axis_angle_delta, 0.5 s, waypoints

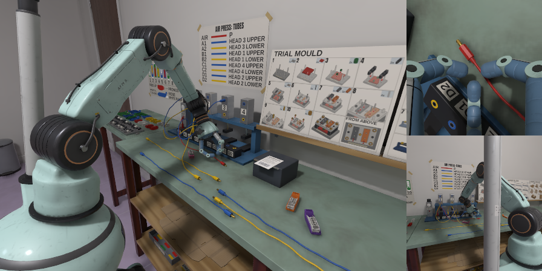R 493 33 33, 1 -56 -83, -1 83 -56, 19, tips 0 -17 133, 15 9 133, -16 9 132. Base. Camera -111 -610 438, 60 73 -34, 77 -64 -2

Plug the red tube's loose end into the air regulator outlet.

position: 0.1 -0.2 -0.5; rotation: -0.62 -0.16 -0.77 0.6; gripper: 1.9; thumb: 0.0 0.0 0.0; index: 0.0 0.0 0.0; middle: 0.0 0.1 0.0
